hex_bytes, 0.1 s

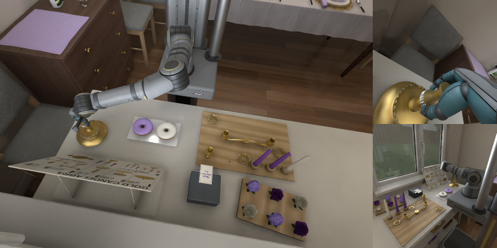R -407 712 426, 1 100 0, -87 0 50, 32, tips 13 17 105, 18 62 106, 3 60 106. Base. Camera 1597, 4 86 52, 100 -5 0

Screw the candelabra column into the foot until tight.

80080080080080082CD738008008008007DE8018007F2800800800800
